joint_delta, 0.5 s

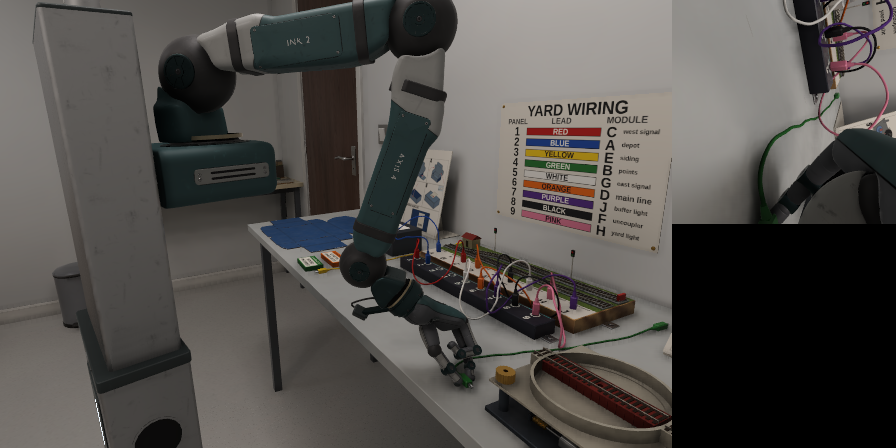R joints 48 77 124 -70 -50, 322 -313 14, -10 -58 -81, 98 -18 1, 2, tips 15 35 124, 16 59 126, 6 43 73. Torso joints 812. Base. Camera -174 -684 417, 56 79 -24, 81 -59 -4

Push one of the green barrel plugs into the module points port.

R489598471309339498t500502500i501497500m500501500 B500500500
